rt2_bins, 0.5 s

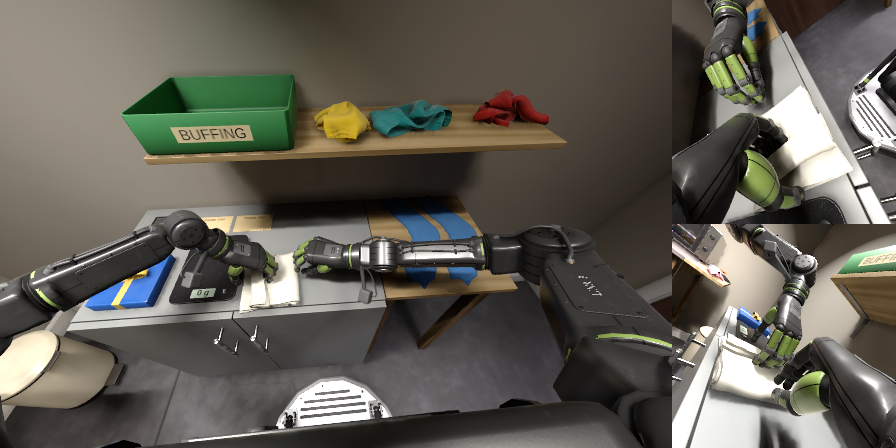R 419 60 854, 15 58 -80, 21 77 60, 3, tips 15 38 125, 21 56 126, 4 56 126, -12 57 121, -28 58 109. L 406 189 837, -3 15 -99, -16 98 15, 62, tips 15 -9 124, 21 -85 125, 4 -86 125, -13 -85 122, -28 -87 109. Base. Camera 101 -5 1381, 66 -5 -74, -8 -100 0

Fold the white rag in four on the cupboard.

0 126 134 127 130 128 128 246 128 128 128 128 128 128 128 128 128 128 128 128 128 128 128 128 129 129 128 128 128 90 128 128 128 128 128 128 128 128 128 128 128 128 128 128 128 128 128 128
